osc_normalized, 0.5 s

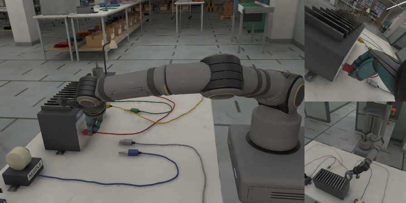R 606 30 61, 31 -3 -95, -9 -100 0, 9, tips 12 27 104, 16 50 105, 3 47 105. Base. Camera 296 739 477, 15 -90 -40, -99 -14 -4

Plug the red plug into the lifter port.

[0.021, 0.009, 0.001, 0.000, 0.000, 0.000, 1.00, 0.000, 0.000, 0.000, 0.000, 0.000, 0.000, 0.000, 0.000, 0.000, 0.000, 0.000, 0.000]
